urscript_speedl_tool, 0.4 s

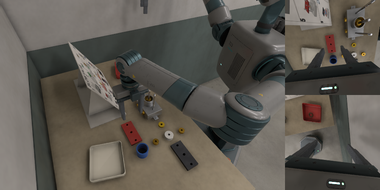R 16 347 1153, 0 100 0, -15 0 99, 128. L -34 554 440, 1 100 0, 88 -1 47, 70. Base. Camera 694, 2 71 71, 100 -2 0

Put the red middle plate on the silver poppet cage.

speedl(in_tool([0.000, 0.000, 0.000, 0.00, 0.00, 0.00]), a=5) # right
rq_move(0) # right
speedl(in_tool([-0.007, -0.011, 0.134, 0.00, 0.00, 0.00]), a=5) # left
rq_move(116) # left
set_base([0.000, 0.000, 0.000])
